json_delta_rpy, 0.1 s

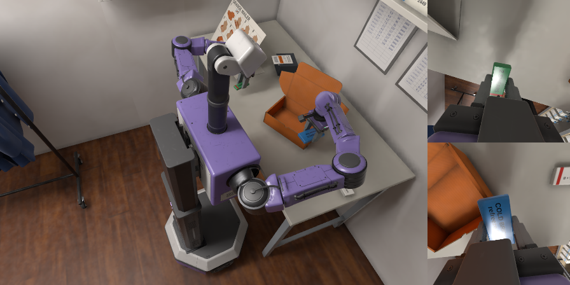R 513 -26 128, -1 -1 -100, 0 -100 1, 54. L 405 432 82, -14 -2 -99, 14 -99 0, 32. Base. Camera -190 -490 1086, 24 52 -82, 91 -41 1

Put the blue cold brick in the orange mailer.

{"right": {"position": {"x": 10.2, "y": 17.7, "z": -12.1}, "rotation": {"roll": 0.0, "pitch": 0.1, "yaw": 4.9}, "grip": 0.47}, "left": {"grip": 0.25}}
